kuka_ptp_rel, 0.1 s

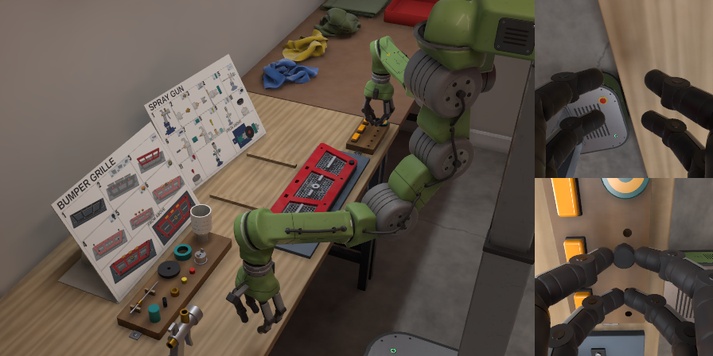R joints 46 0 41 52 143 113 -84, 386 -520 78, 0 -1 -100, -100 0 0, 14, tips 19 -15 147, 18 15 146, -18 6 146, -18 -7 146. L joints 47 -9 37 77 131 133 -111, 346 480 118, 0 0 -100, 96 -27 0, 29, tips 18 23 146, 18 -23 146, -18 -23 146, -18 23 146. Torso joints 837. Base. Camera -100 1379 1209, 35 -74 -58, -91 -42 0

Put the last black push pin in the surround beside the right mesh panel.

R: PTP_REL {A1 -2.63, A2 -1.50, A3 1.30, A4 1.44, A5 -1.04, A6 1.87, A7 1.60}
R: GRIP(0.0)
L: GRIP(29.6)
